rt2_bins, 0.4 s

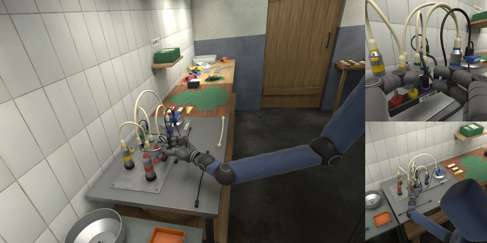R 895 -600 116, 58 -82 -2, -81 -57 -8, 25, tips 0 -25 159, 15 23 160, -15 23 160. Base. Camera 883 288 701, -8 -88 -47, -98 15 -12

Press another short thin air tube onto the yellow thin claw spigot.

0 116 141 131 130 157 138 213 128 128 128 128 128 128 128 128 128 128 128 128
